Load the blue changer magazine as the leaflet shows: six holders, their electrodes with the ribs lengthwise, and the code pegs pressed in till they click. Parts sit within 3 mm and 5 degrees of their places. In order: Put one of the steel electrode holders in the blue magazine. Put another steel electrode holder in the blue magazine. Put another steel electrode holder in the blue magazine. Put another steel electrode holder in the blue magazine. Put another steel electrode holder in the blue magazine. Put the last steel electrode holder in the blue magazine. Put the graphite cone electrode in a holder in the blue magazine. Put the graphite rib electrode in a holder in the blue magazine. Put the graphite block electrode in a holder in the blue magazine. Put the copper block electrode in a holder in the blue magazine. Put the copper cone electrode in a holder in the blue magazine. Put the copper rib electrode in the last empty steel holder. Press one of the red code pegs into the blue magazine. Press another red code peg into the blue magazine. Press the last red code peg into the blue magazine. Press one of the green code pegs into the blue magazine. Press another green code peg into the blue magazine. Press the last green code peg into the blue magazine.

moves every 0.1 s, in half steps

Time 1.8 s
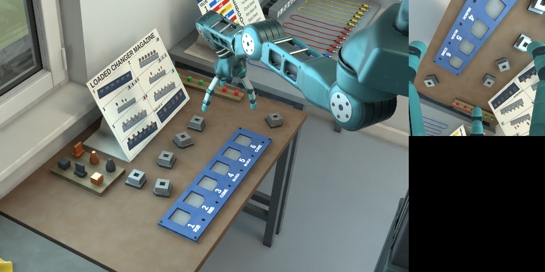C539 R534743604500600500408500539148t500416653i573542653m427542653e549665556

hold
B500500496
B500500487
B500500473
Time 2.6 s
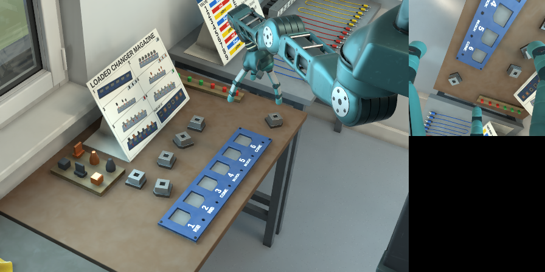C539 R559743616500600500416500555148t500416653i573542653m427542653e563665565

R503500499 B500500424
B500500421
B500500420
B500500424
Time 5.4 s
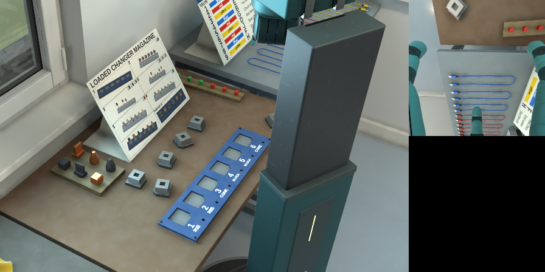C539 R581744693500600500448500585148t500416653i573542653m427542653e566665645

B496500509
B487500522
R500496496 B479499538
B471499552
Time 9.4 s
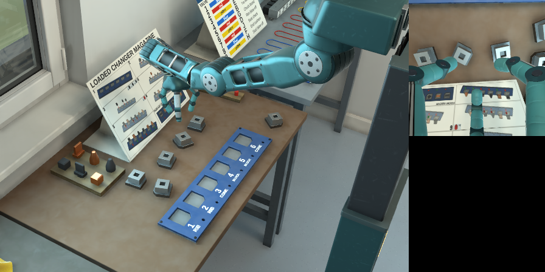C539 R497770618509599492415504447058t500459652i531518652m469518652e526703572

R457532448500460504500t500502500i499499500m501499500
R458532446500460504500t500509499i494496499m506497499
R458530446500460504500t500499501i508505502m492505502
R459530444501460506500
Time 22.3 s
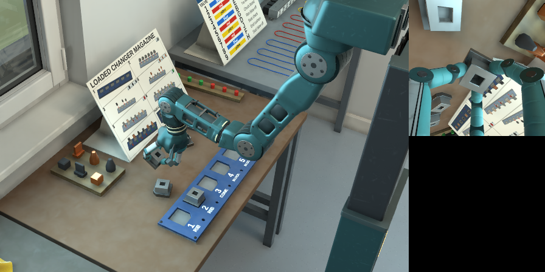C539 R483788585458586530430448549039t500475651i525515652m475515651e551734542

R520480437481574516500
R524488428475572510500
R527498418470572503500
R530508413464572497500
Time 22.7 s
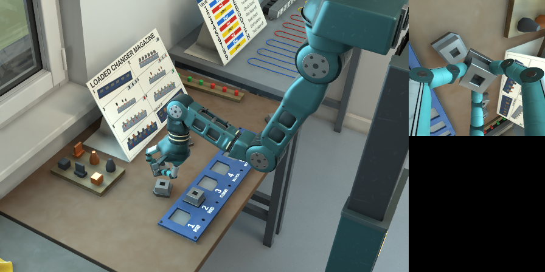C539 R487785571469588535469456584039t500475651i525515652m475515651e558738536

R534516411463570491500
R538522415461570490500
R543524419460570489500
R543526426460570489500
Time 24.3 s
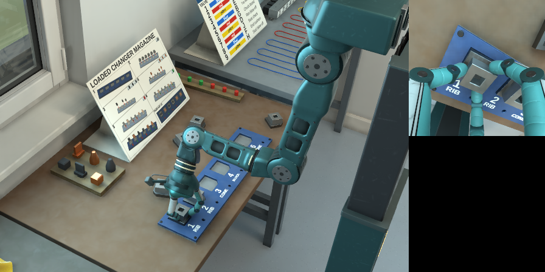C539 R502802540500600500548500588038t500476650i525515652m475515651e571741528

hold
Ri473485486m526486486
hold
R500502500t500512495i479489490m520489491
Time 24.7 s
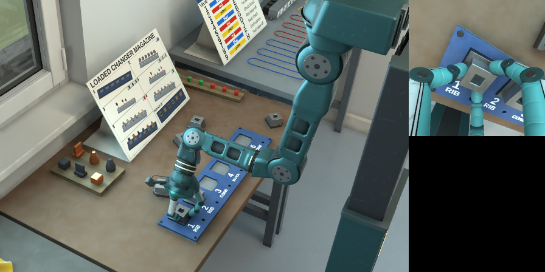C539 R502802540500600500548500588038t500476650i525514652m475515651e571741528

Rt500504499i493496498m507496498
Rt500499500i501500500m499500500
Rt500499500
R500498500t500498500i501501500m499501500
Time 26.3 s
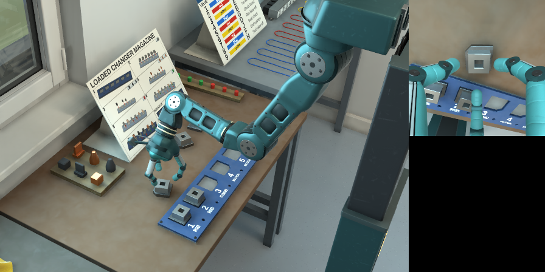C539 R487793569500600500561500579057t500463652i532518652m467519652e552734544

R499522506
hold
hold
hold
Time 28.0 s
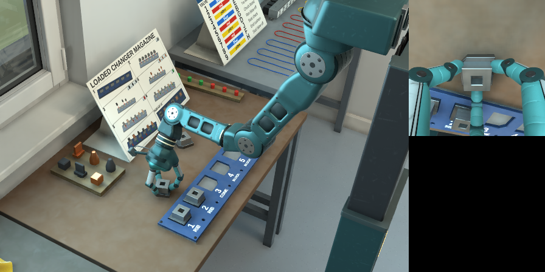C539 R487803570500600500562500578043t500470654i526515653m476514652e550734546

Rt500512494i485491492m511494494
Rt500516493i481489490m515491492
Rt500518493i479488490m517490492
Rt500520492i477486488m518489491
Rt500522490i474485486m520488489
hold
R500496500
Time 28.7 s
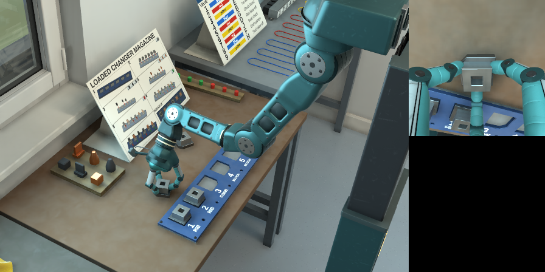C539 R487804570500600500562500578039t500471652i525515652m478513650e550734546

R500492500t500521491
R500478500502498501500
R501464503503492502500
R506462509509478501500
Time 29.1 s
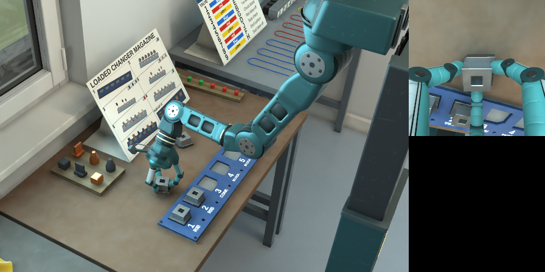C539 R487801570500600501562500579039t500471652i525515652m478513650e551734545

R514468516515464502500
R519476523522448502500
R520484529527436502500i475484486m519489490
R521488531528430503500i475484486
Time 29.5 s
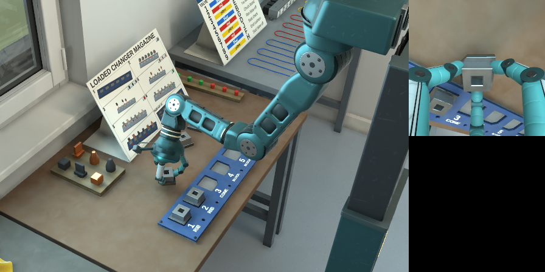C539 R490796574496599513536490593039t500471652i525515652m478513650e552734544

R522492533528428503500i475484486
R525494536528430503500i475484486
R526494542529430502500i475483486
R528494543528430501500i475483486
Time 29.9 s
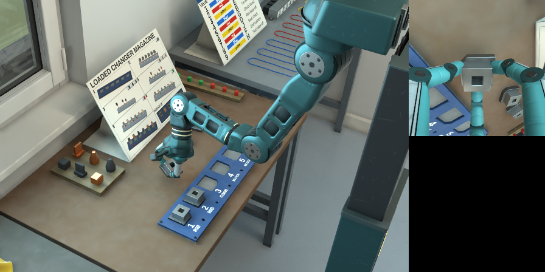C539 R495794583481594529482468593039t500471652i525515652m478513650e555736543

R529494541529430499500i475483486
R531494538526430495500i475483486
R533492534526430492500i475483485
R536492529522430488500i475483485
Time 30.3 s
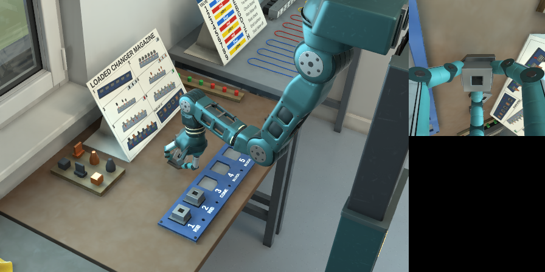C539 R500793591468589533444455570039t500471652i525515652m478513650e560737541

R539490524519430484500i475483485
R545488523515432479500i475483486
R547486522513432475500i475483486
R553486521508430472500i475483486
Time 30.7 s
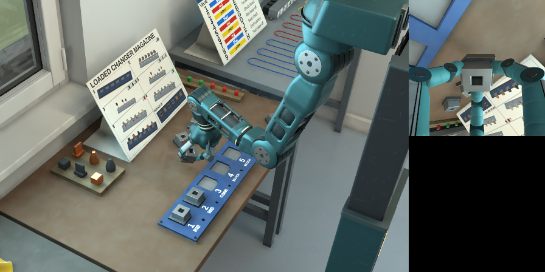C539 R510791596464590525412459522039t500471652i525515651m478513650e562738541

R557490514504430467500i475483486
R562496506499434464500i476482486
R563504497494436461500i476482486
R565514491490440459500i476482486
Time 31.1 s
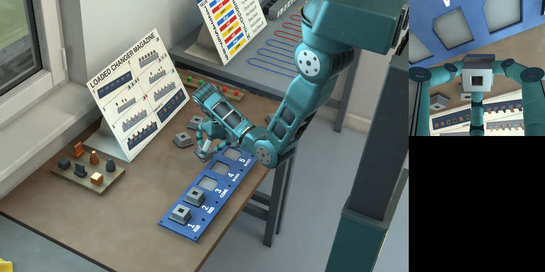C539 R523791598479597510405482476039t500471652i525515651m478513650e564738541

R561520488488448462500i476482486
R546526491492462471500i476482486
R529528495494476482500i476482486
R514518497i476482486m519489491
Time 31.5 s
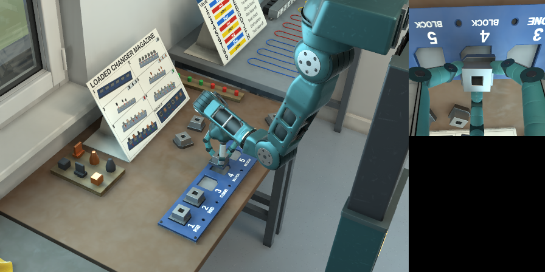C539 R533796596499600500413499450039t500471652i525515651m478513650e565739540

R504506498499498497500i476482486
Ri476482486
Ri476481485
Ri476481485
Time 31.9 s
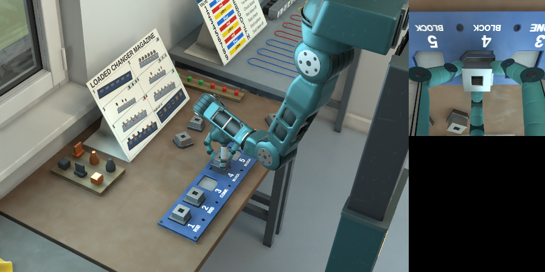C539 R534797596500600500414500449039t500471652i525515651m478513651e565739540

R499506502501500503500i476481485
R499518502502500504500i476481485
R502524501i476481485
R500520500i476481485
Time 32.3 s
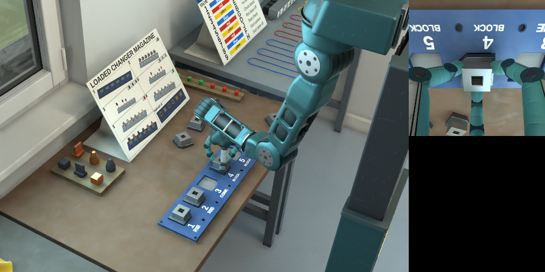C539 R534801596499600500414499449039t500471652i525515651m478513651e565739539

R500510500i476481485
Ri476481485
R500498500i476481485
Rt501522490i476481485m518489491
R500500500t500517493i481486490m514492493
Rt500506498i493495497m505497498
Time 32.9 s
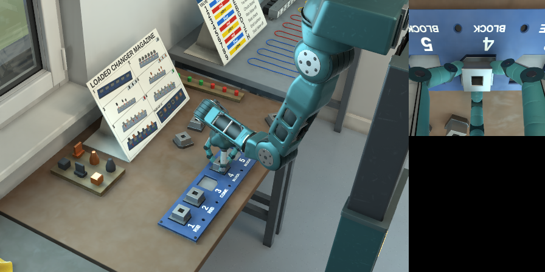C539 R534802596499600501414499449039t500471652i525515651m478513651e565739539

R500500500t500499500i501500500m499500500
Rt500499500
R500496500t500498500i501501500m499501500
R500482500t500498500i501501500m498501500
R500466500t500495500i504502500m494503500
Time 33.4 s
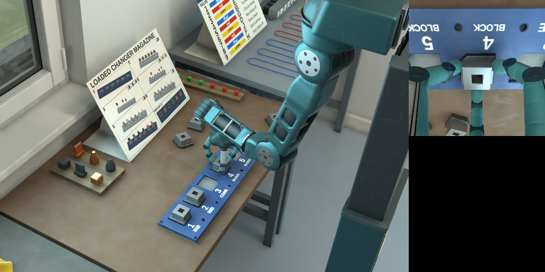C539 R533801596499600501414499449045t500468652i528516652m476514651e565739539

R497456505500498500500i505503500m494504501
R490454513498492499500i503502500m494503501
R471456532499484497500
R451462549499476497500m498501501
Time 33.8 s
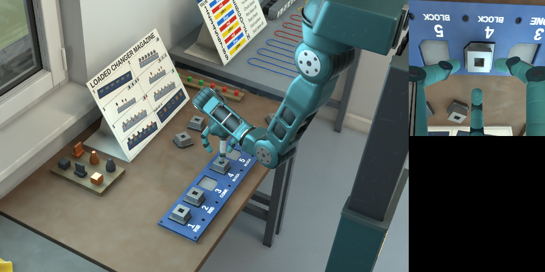C539 R531792599499600500417499445056t500464652i532518652m469518652e563738542

R436460566501470498500
R430454572500466500500t500499500
R428450575500466500500
R428450575500466500500i500500501
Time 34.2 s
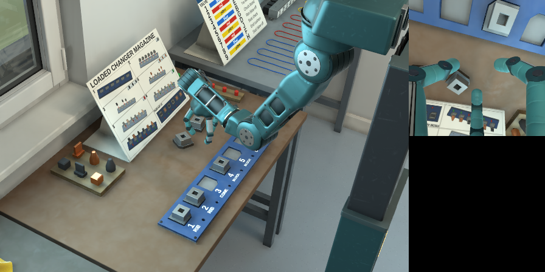C539 R517783613500600500432500427057t500463652i532518652m468518653e551731553

R432450573502466501500
R436454566502470501500
R450466551502476501500
R466476536502484501500
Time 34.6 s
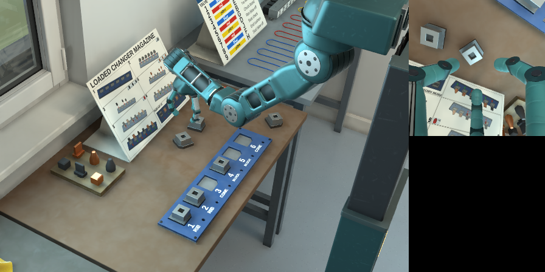C539 R504774627500600500449500414057t500463652i532518653m468518653e540721564

R485488517502492501500
hold
hold
hold
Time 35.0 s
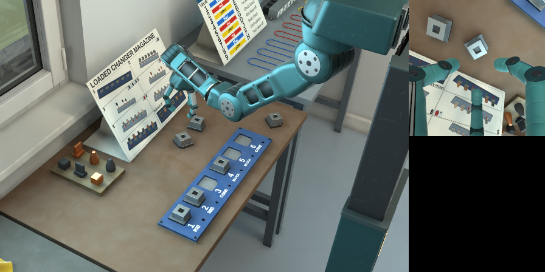C539 R502772629500600501452501412057t500463652i532518653m468518653e539719566

R500510500e500508500
R500524500e500522500
R500540500e500536500
R500552500e500542500
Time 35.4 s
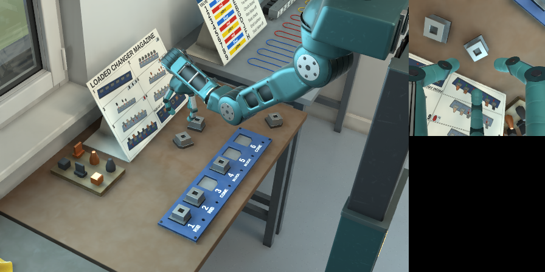C539 R502777629500600501452501412057t500463652i532518653m468518653e539723566

R500552500e500542500
R500544500e500542500
R500540500e500542500
R500538500e500542500
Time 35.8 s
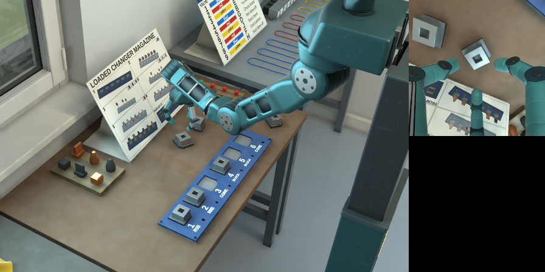C539 R502787629500600501452501412057t500463652i532518653m468518653e539732566

R500538500e500542500
R500538500e500542500
R500530500e499540502
Re499524502
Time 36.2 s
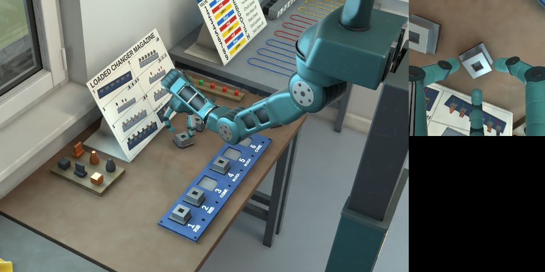C539 R502794629500600501452501412057t500463652i532518653m468518653e539741566

hold
hold
hold
hold
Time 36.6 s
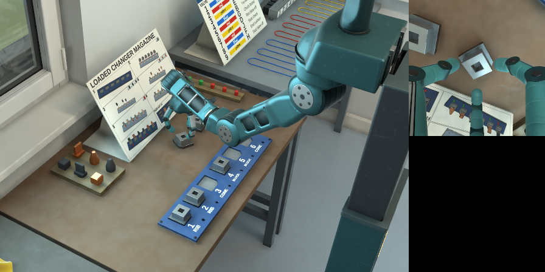C539 R502794629500600501452501412057t500463652i532518653m468518653e539742566

R499520497498500499500
R499538497
R501546498
R500540500499500502500
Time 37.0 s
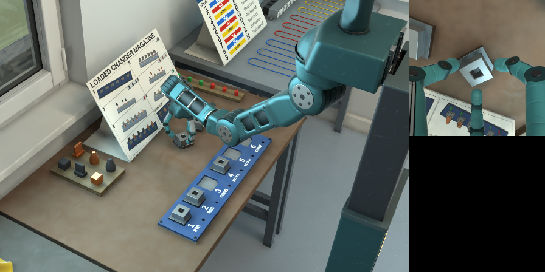C539 R502801629500600500452500412057t500463652i532518653m468518653e539741566

R500526500
R500510500
hold
hold
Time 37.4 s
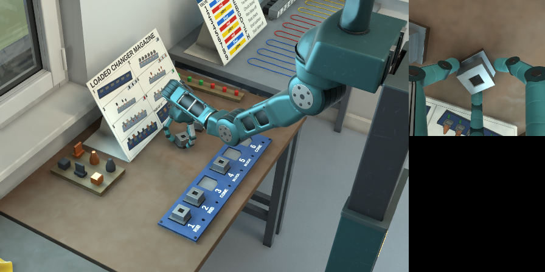C539 R502804629500600499452499412057t500463652i532518653m468518653e539741566

Rt500505501i494497500m505497500
Rt500510501i490494500m510494500
Rt500512500i490494500m510494500
Rt500503499i495497498m505497498
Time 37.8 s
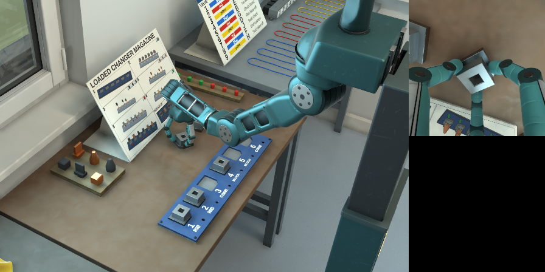C539 R502804629500600500452499412045t500468654i524514653m471517654e539741566

Rt500512494i488493493m517490492
Rt500520490i478488486m527485485
Rt500522490i477487486m529483484
Ri479488488
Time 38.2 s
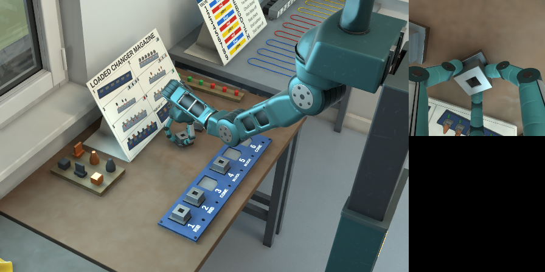C539 R502804629499600500452499412038t500469652i516509647m472516653e539742566

Ri483490490
R500500500i488493493
R500490500
R501474498499504502500
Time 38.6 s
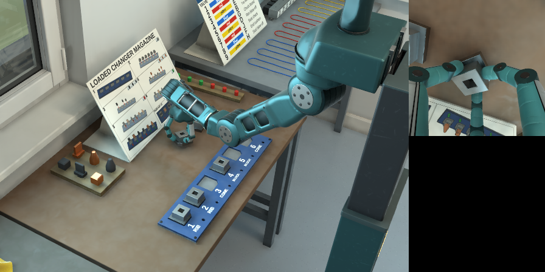C539 R502803628500600499452499412036t500469651i514508647m472516653e539742566

R500462496500516507500
R502464489499532516500
R503470483499548525500
R504478482496562533500
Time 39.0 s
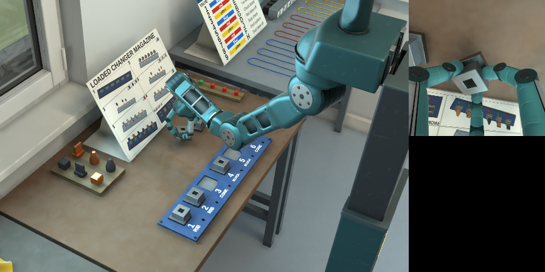C539 R502796626486599501431491428036t500469651i514508647m472516653e542744565

R505484480497568536500
R505488480497570536500
R506492478498570534500
R506494478498570534500
